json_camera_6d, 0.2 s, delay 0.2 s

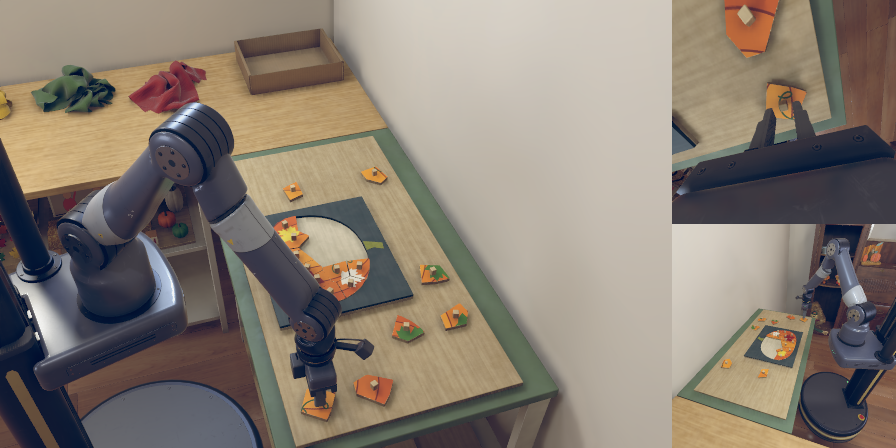R -34 311 1227, 0 74 68, 24 66 -72, 27. Base. Camera 1915, 0 -74 -67
{"arm": {"position": [-0.034, 0.311, 1.227], "rotation": [0.971, -0.161, 0.177, 0.239, 0.656, -0.716], "gripper": 0.027}, "base": [0.000, 0.000, 0.000]}

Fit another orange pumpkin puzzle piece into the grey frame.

{"arm": {"position": [-0.033, 0.312, 1.229], "rotation": [0.971, -0.161, 0.176, 0.238, 0.654, -0.718], "gripper": 0.027}, "base": [0.000, 0.000, 0.000]}
